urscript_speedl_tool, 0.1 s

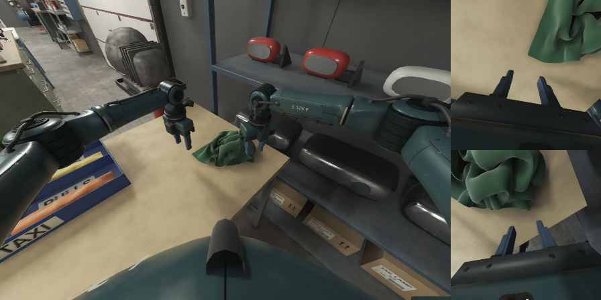R 107 428 430, 0 100 0, 93 0 36, 43. L -166 437 474, 0 100 0, 79 0 -61, 50. Base. Head 0 45. Camera 528, 0 71 71, 100 0 0

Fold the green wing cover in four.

speedl(in_tool([0.048, 0.070, 0.025, 0.02, -0.05, 0.28]), a=5) # right
rq_move(155) # right
speedl(in_tool([0.112, 0.081, 0.054, -0.02, -0.03, -0.08]), a=5) # left
rq_move(138) # left
set_base([0.000, 0.000, 0.00])
set_head([0.00, 0.00])
